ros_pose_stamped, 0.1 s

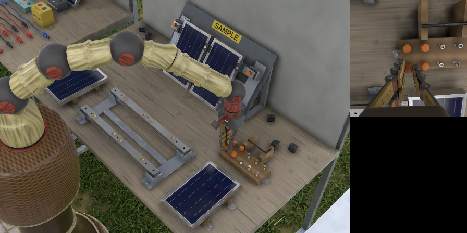R 639 -467 79, 0 0 -100, 1 -100 0, 15. Base. Camera -291 -1207 1475, 45 51 -73, 75 -66 0
pose: {position: {x: 0.6391, y: -0.4667, z: 0.0785}, orientation: {x: -1.000, y: -0.003, z: 0.002, w: 0.002}}
gripper: {position: 0.0152}
base: {forward: 0.0000, left: 0.0000, turn_left: 0.000}

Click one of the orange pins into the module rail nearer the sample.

pose: {position: {x: 0.6359, y: -0.4533, z: 0.1245}, orientation: {x: -1.000, y: -0.003, z: 0.003, w: 0.004}}
gripper: {position: 0.0000}
base: {forward: -0.0001, left: -0.0001, turn_left: 0.000}
